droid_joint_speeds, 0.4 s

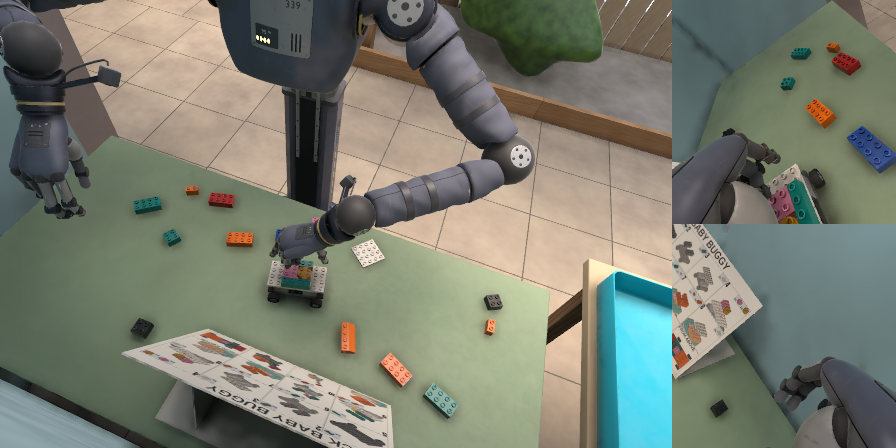R joints 77 59 -73 118 64 -69 40, 527 -201 334, 1 0 -100, 94 35 1, 44, tips 15 17 124, 24 76 125, 6 77 125, -10 41 66, -21 39 60. L joints 35 54 -66 115 73 -48 -31, 386 132 104, 0 -1 -100, -19 98 -1, 71, tips 15 12 123, 15 -104 124, 6 -44 74, -10 -41 66, -21 -39 59. Torso joints 756. Base. Camera 831 290 883, -58 -11 -81, -29 96 8

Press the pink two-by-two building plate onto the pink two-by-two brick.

[0.00, 0.00, 0.00, 0.00, 0.00, 0.00, 0.00, 0.54, 0.000, 0.000, 0.000, 0.000, 0.000, 0.000, 0.000, 0.000, 0.000, 0.000, 0.000, 0.000, 0.000, 0.000, 0.000, -0.34, 0.24, 0.00, 0.56, -0.68, 0.10, 0.72, 0.55, 0.000, -0.039, -0.013, 0.000, 0.045, -0.028, 0.000, 0.000, 0.000, 0.000, 0.000, 0.000, 0.000, 0.000, 0.000, 0.000, 0.000, 0.000, 0.000]
